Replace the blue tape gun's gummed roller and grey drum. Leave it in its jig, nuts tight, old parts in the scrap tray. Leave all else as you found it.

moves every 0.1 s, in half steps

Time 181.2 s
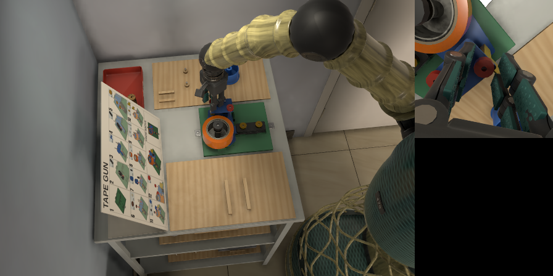C562 R502794442500600500443500582033e551643383

hold
hold
R500498500500454500500
R501498498500408500500
R502498501500394500500
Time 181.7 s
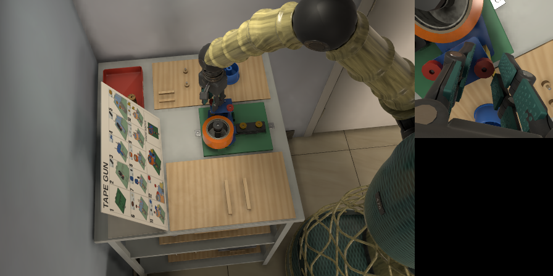C562 R502794442500600500418500558033e553640390

R502500501500394500500
R498500499500394500500
R499498497500392500500
R500498500500394500500
R502498501499394502500
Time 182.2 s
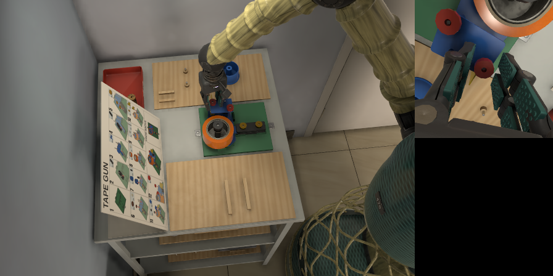C562 R502794442501600500408500460033e560635411

R500500500501392503500
R501498498502394501500
R501498498501394498500
R501498498500394500500
R500500500500394500500
